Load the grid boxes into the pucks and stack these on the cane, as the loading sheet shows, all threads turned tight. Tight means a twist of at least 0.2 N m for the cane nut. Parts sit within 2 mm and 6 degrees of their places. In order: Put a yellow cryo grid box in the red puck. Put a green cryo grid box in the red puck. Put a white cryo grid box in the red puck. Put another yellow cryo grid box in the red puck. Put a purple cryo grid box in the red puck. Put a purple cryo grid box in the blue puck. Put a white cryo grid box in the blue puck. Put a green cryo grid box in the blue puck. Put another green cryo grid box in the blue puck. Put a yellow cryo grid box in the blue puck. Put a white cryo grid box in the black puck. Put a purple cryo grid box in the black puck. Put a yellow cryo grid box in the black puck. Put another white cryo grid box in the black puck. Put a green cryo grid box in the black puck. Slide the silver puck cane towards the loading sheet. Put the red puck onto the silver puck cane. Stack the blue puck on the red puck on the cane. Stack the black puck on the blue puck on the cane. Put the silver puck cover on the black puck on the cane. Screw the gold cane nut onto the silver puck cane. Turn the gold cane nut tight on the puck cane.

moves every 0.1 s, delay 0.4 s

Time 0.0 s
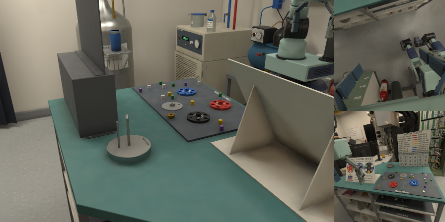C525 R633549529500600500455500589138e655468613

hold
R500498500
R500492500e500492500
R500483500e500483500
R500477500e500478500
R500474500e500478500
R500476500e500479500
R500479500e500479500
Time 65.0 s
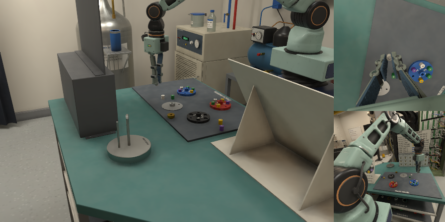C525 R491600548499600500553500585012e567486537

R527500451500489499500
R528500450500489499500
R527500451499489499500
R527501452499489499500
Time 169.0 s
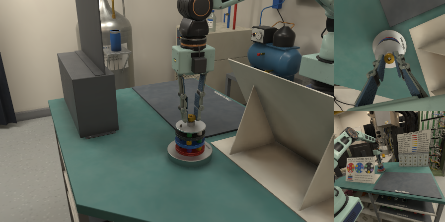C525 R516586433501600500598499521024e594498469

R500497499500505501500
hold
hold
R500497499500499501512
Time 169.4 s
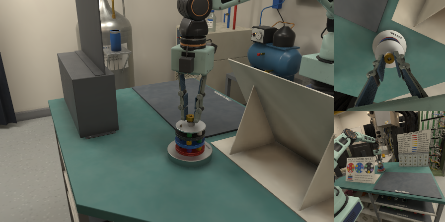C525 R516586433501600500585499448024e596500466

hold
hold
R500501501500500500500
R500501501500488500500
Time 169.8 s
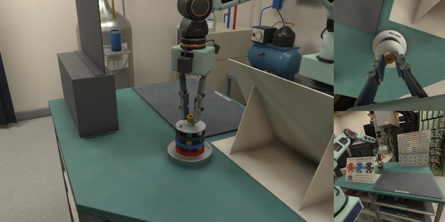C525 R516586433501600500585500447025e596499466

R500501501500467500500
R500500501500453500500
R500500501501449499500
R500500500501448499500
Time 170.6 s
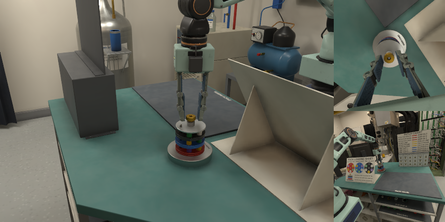C525 R516585433500600501597500524036e595498469

R500501500501448499500
R500500501501448500500
R500500500500448500500
R500500500500448499500e497500505
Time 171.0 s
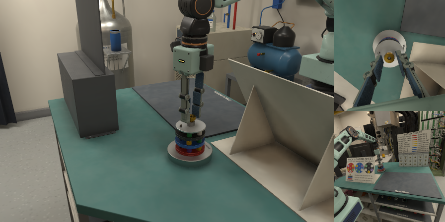C525 R516585433500600500551500586036e593496472

R500500500500448499500
R500500500501448500500
R500500500500448500500
R500500500500448499500
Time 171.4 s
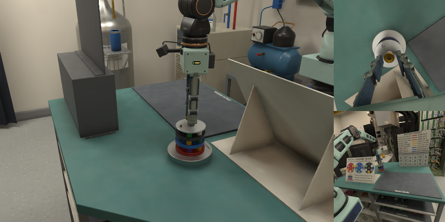C525 R516585433500600500475500597036e592495475

R499500500501448500500
R500500500501448500500
R501500500500447500500
R500501500500448499500
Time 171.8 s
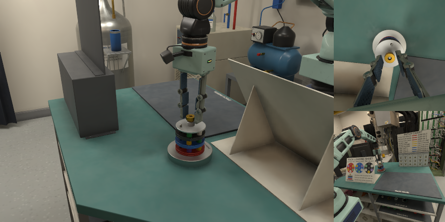C525 R516585433500600500414500551036e590495478

R500500500500448499500
R500501500500448500500
R500500501501448500500
R500500500501448500500
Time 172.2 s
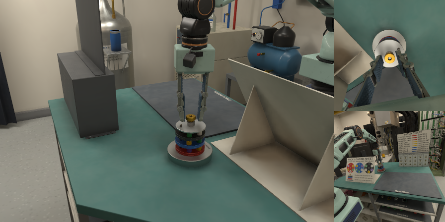C525 R516585433500600500403500475036e588495481

R500500499500448499500
R500500500500448499500
R500500500500448500500
R500501500500460500500
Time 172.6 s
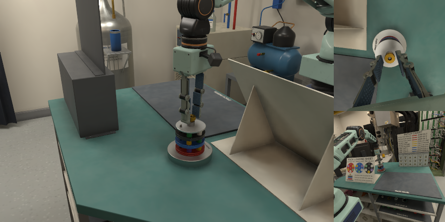C525 R516585433500600500450500414036e586495484

R500501500500481500500
R500501500
hold
hold
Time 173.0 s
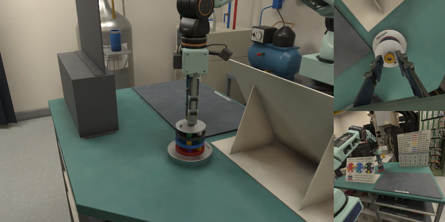C525 R516585433500600500513500401036e584496486

hold
R500500500500500500480
hold
hold
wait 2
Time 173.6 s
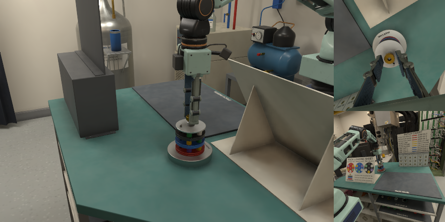C525 R516586433500600500523500403036e584496487

hold
R500500500500512500500
R500500500500534500500
R500500500500549500500
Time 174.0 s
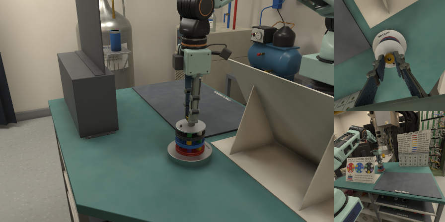C525 R516586433500600500523500403024e584496487

R500500500500553500500
R500500500500553501500
R500500500500554501500
R500500500499554501500
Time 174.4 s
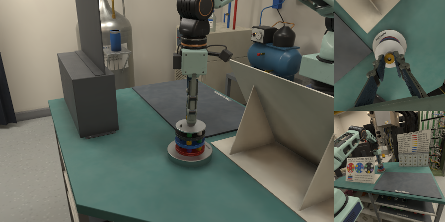C525 R516586433500600500490500401024e584496486

R500499500499553501500
R500499500500554501500
R500499500500553500500
R500499501500554501500
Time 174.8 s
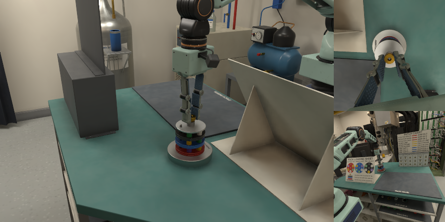C525 R516586433500600500421500438024e586496483

R500499501500555501500
R501499501500554501500
R501499500500554501500
R501498500500555501500
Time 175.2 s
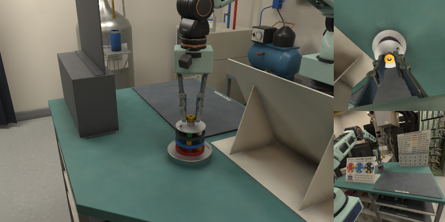C525 R516586433500600500401500514024e588495480

R501498500500554501500
R501498500500553501500
R501498500500553501500e506502490
R501498500499554500500
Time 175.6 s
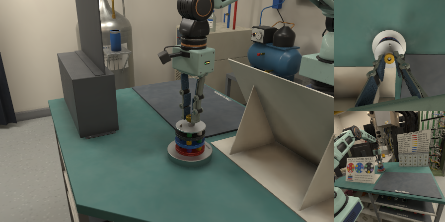C525 R516586433500600500451500587024e591495476

R501498500499554501500
R501498500500555501500
R501498500500554501500
R501498500499554500500
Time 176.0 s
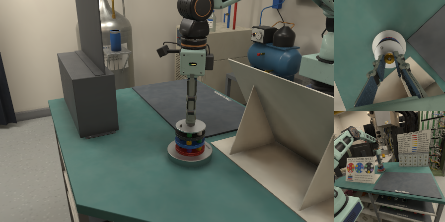C525 R516586433500600500528500596024e593496472

R501498500499555500500
R500498501500553501500
R500498501500547501500
R500498500500539500500
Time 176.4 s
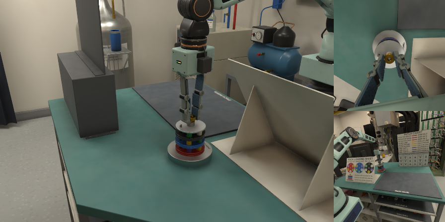C525 R516586433500600500583500556024e594497470

R500497500500532500500
R501498500500523500500
R501497500500511501500
hold
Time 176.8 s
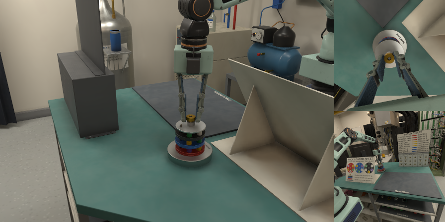C525 R516586433500600500598500480025e595499467

R501497500500501500500
hold
hold
R500497500500500500519
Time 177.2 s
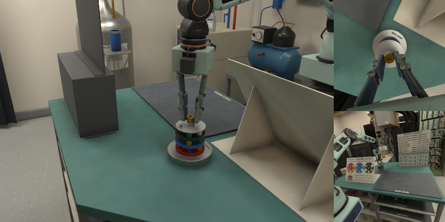C525 R516586433500600500592500461025e596499467

hold
R501499501
hold
hold
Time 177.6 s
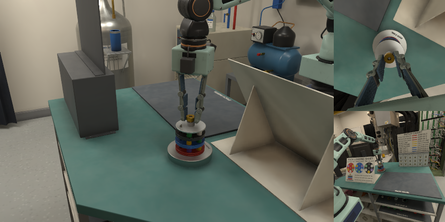C525 R516586433500600500592500460026e596499467

hold
R500496500
R500489500
R499478503500501500535
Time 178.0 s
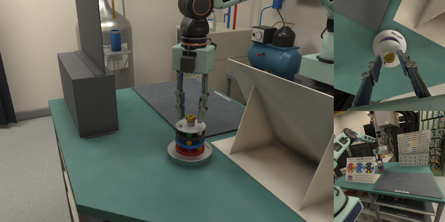C525 R516586433500600500592500460044e596499467

R499468508
R496466519
R493474532
R491482542
R490488546e499485515
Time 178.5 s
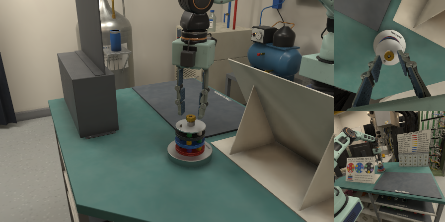C525 R516579434500600500592500460048e596495468

R490492546
R491494544
R492494538
R494495527
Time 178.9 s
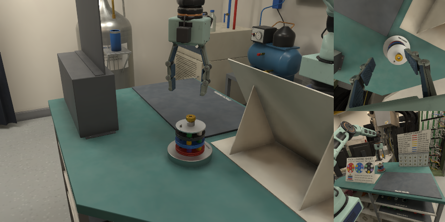C525 R513569446500600500592500460079e597489473

R497497515
R499499506
hold
hold
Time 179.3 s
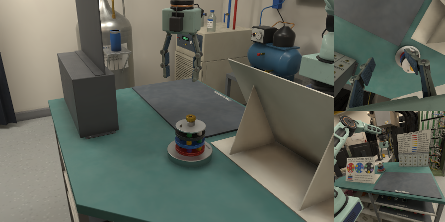C525 R509566464500600500592500460079e595484480

hold
hold
hold
hold
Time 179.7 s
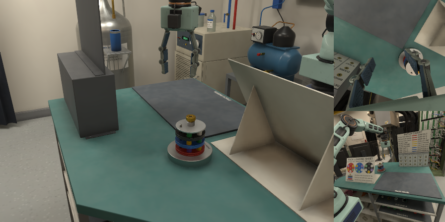C525 R508565468500600500592500460079e595483482

hold
hold
hold
hold
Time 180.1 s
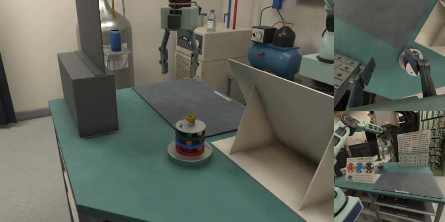C525 R508565468500600500592500460079e595483482

hold
hold
hold
hold
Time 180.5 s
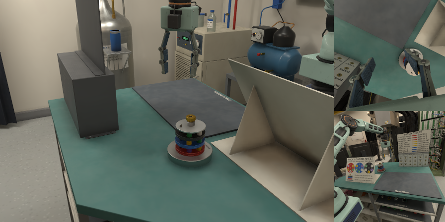C525 R508565468500600500592500460079e595484482

done
